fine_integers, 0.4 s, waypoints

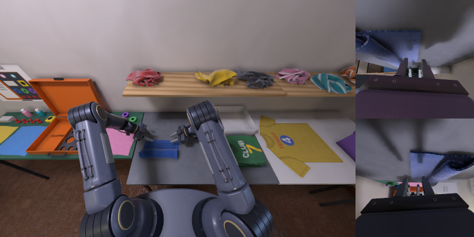R 505 39 57, 5 75 -65, -99 -3 -11, 36. L 514 183 56, -4 -75 -66, 98 -14 10, 36. Base. Head 0 48. Camera 53 1 772, 67 0 -74, 0 -100 0
50462,3939,5653,-17541,16206,6901,3633,51432,18288,5555,18597,15424,-7344,3575,0,0,0,19,8368

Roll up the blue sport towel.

49909,3896,2534,-16685,17616,7293,2764,50951,18434,2468,18007,16616,-7947,2905,9,12,-1,45,8361
